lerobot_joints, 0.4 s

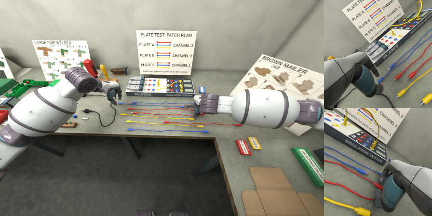R joints 105 55 -102 121 28 -73 90, 673 -202 779, 5 -5 -100, 99 -15 6, 11, tips 24 36 132, 26 80 135, 8 55 93. L joints 54 54 -25 119 47 -77 27, 677 304 858, -2 2 -100, -98 21 3, 15, tips 21 -33 153, 23 -82 155, 8 -54 93. Torso joints 407. Base. Camera 221 3 1353, 63 3 -78, 4 -100 0
{"right_j1.pos": 105.0, "right_j2.pos": 54.7, "right_j3.pos": -102.0, "right_j4.pos": 121.4, "right_j5.pos": 27.7, "right_j6.pos": -72.8, "right_j7.pos": 90.4, "right_grip.pos": 10, "right_thumb_x.pos": 23.8, "right_thumb_y.pos": 35.7, "right_thumb_z.pos": 132.3, "right_index_x.pos": 26.1, "right_index_y.pos": 80.5, "right_index_z.pos": 134.8, "right_middle_x.pos": 8.1, "right_middle_y.pos": 54.7, "right_middle_z.pos": 92.6, "left_j1.pos": 54.3, "left_j2.pos": 54.4, "left_j3.pos": -24.8, "left_j4.pos": 119.1, "left_j5.pos": 46.5, "left_j6.pos": -77.2, "left_j7.pos": 26.8, "left_grip.pos": 12, "left_thumb_x.pos": 21.1, "left_thumb_y.pos": -33.4, "left_thumb_z.pos": 153.3, "left_index_x.pos": 23.0, "left_index_y.pos": -82.4, "left_index_z.pos": 154.6, "left_middle_x.pos": 8.1, "left_middle_y.pos": -54.4, "left_middle_z.pos": 92.7, "t1.pos": 407.1, "forward.pos": 0.0, "left.pos": 0.0, "turn_left.pos": 0.0}

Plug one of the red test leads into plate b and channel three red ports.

{"right_j1.pos": 104.7, "right_j2.pos": 54.7, "right_j3.pos": -102.2, "right_j4.pos": 121.2, "right_j5.pos": 27.1, "right_j6.pos": -72.6, "right_j7.pos": 90.5, "right_grip.pos": 5, "right_thumb_x.pos": 23.8, "right_thumb_y.pos": 39.6, "right_thumb_z.pos": 133.3, "right_index_x.pos": 26.1, "right_index_y.pos": 76.4, "right_index_z.pos": 135.8, "right_middle_x.pos": 8.0, "right_middle_y.pos": 54.8, "right_middle_z.pos": 92.6, "left_j1.pos": 54.4, "left_j2.pos": 54.3, "left_j3.pos": -24.9, "left_j4.pos": 119.0, "left_j5.pos": 46.5, "left_j6.pos": -77.2, "left_j7.pos": 26.8, "left_grip.pos": 12, "left_thumb_x.pos": 21.0, "left_thumb_y.pos": -33.2, "left_thumb_z.pos": 153.3, "left_index_x.pos": 22.8, "left_index_y.pos": -82.8, "left_index_z.pos": 154.6, "left_middle_x.pos": 8.0, "left_middle_y.pos": -54.4, "left_middle_z.pos": 92.6, "t1.pos": 406.8, "forward.pos": 0.1, "left.pos": 0.0, "turn_left.pos": 0.0}
